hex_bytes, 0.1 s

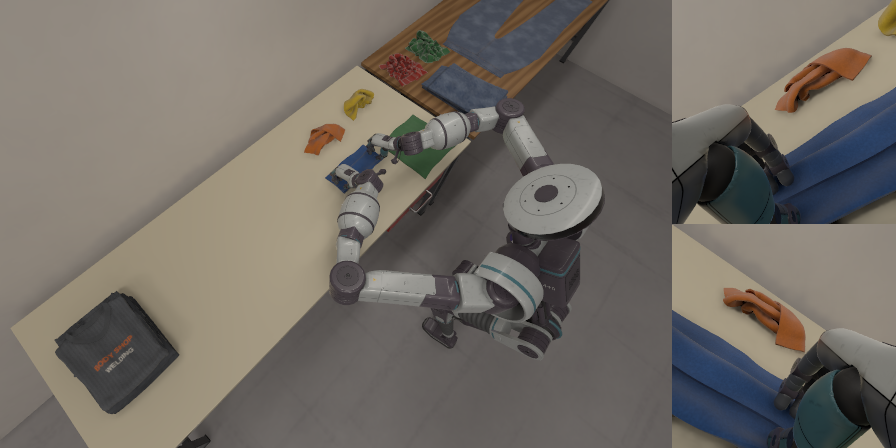R 217 1342 1010, -14 98 13, -72 -19 67, 22, tips 22 37 153, 30 79 155, 6 80 154. L 61 1345 846, -14 98 13, 72 19 -67, 22, tips 21 -37 153, 30 -79 155, 6 -79 154. Base. Camera 2178, 2 90 43, 100 -2 0

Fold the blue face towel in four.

80A7FF825800800800D1B80080080080080080080080080080080681D800800800D04800800800800800800800800800800800800
